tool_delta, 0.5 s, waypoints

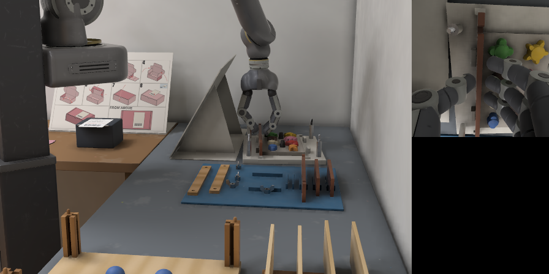R 165 382 1761, 4 100 0, 99 -4 -9, 13, tips 0 -19 175, 30 17 178, 0 17 178, -30 17 178. Base. Camera 453, 0 23 97, 100 1 0

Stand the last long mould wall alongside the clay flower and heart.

R417527467497500501501t500500500i500500500m500499500r500500500 B500500500
